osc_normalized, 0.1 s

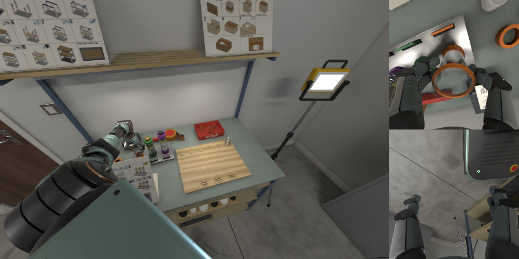R 74 -277 641, 14 -4 -99, 5 100 -4, 126, tips 0 -75 146, 12 74 147, -12 74 147. L 350 715 954, 0 0 -100, -48 88 0, 52, tips 0 35 145, 12 -34 146, -12 -34 147. Base. Head 35 43. Camera 119 50 1699, 60 42 -69, 57 -82 0

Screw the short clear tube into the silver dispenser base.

[0.000, 0.000, 0.000, 0.000, 0.000, 0.000, -1.00, 0.000, 0.000, 0.000, 0.000, 0.000, 0.000, 0.000, 0.000, 0.000, 0.001, -0.007, 0.001, 0.000, 0.000, 0.336, 0.16, 0.000, 0.000, 0.000, 0.000, 0.000, 0.000, 0.000, 0.000, 0.000, 0.000, 0.000, 0.000, 0.000, 0.000]
